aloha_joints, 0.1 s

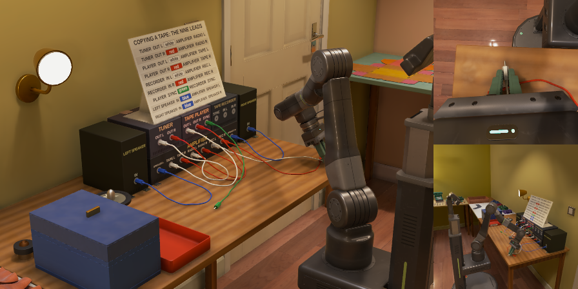R joints 30 28 93 -18 84 148, 313 -293 823, -50 -7 -87, -14 99 0, 11. Torso joints 242. Base. Camera -775 1728 1738, 58 -74 -35, -79 -62 -1
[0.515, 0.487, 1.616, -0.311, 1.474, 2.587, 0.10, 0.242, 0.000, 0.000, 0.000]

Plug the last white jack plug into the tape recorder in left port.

[0.486, 0.456, 1.609, -0.341, 1.491, 2.511, 0.00, 0.242, 0.000, 0.000, 0.000]
